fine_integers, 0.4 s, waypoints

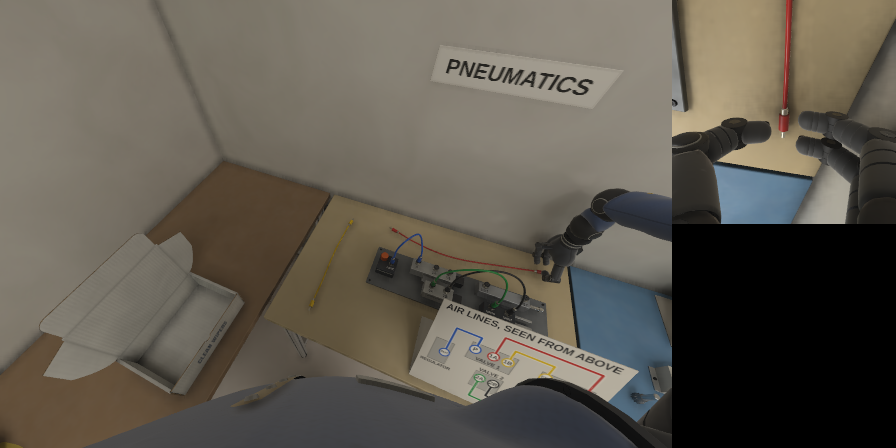R 602 -773 31, -1 -10 -99, 98 -21 1, 27, tips 0 -25 158, 15 24 160, -15 24 159. Base. Camera 129 -10 924, 60 2 -80, 2 -100 -1
60240,-77322,3140,23861,19278,-1175,2673,0,-2506,15761,1517,2401,15953,-1517,2435,15934,0,0,0

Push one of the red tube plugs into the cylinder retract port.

60255,-77250,546,23790,19324,-1137,2500,0,-2513,15860,1517,2395,16049,-1517,2389,16031,0,-1,0
